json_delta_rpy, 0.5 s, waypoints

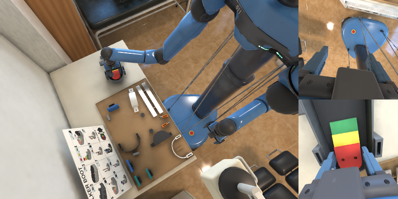R 476 -457 69, 0 1 -100, -98 20 0, 64. L 166 216 104, 0 0 -100, 0 -100 0, 94. Base. Camera 546 169 1121, -16 -30 -94, -87 50 -1

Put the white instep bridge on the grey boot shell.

{"right": {"position": {"x": -0.2, "y": 0.8, "z": 10.4}, "grip": 0.74}, "left": {"position": {"x": 0.0, "y": -0.1, "z": 0.0}}, "base": {"forward": -0.1, "left": -0.1, "turn_left": 0.0}}
